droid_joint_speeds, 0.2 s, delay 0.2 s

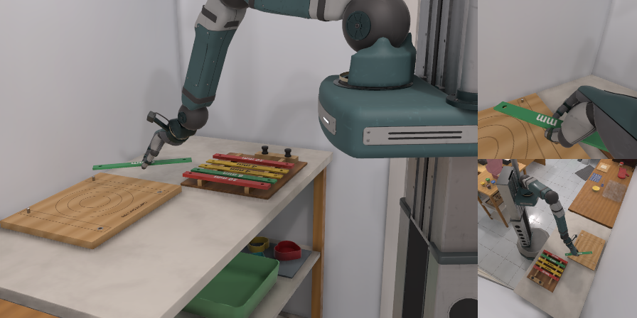R joints 44 73 84 -28 50, 574 -455 97, 59 6 -80, 14 -99 2, 10, tips 15 29 124, 16 63 126, 7 45 63. Torso joints 817. Base. Camera 279 996 587, 2 -95 -32, -100 -2 -2

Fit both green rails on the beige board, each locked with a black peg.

[-0.34, 0.21, -0.48, 0.28, 0.00, 1.00, 0.000, 0.000, 0.000, 0.000, 0.000, 0.000, 0.000, 0.000, 0.000, 0.000, 0.000, 0.000, 0.00]
